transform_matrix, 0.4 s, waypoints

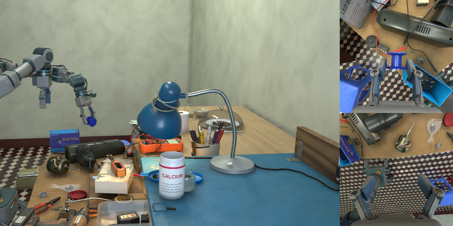R 421 -309 963, 0 0 -100, 0 -100 0, 96. L 579 14 816, 29 -25 -92, -73 -68 -5, 46. Base. Camera 772 -2019 1323, 11 97 -22, 99 -11 2
right matrix: 1.000 0.000 -0.002 0.421 0.000 -1.000 0.001 -0.309 -0.002 -0.001 -1.000 0.963; gripper: 0.096
left matrix: 0.616 -0.731 0.293 0.579 -0.688 -0.681 -0.252 0.014 0.384 -0.046 -0.922 0.816; gripper: 0.046
base: 0.000 0.000 0.000

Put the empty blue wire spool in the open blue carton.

right matrix: 1.000 0.000 -0.001 0.421 0.000 -1.000 0.000 -0.309 -0.001 0.000 -1.000 0.963
left matrix: 0.280 -0.957 0.080 0.476 -0.922 -0.291 -0.253 0.010 0.265 -0.002 -0.964 0.820; gripper: 0.040
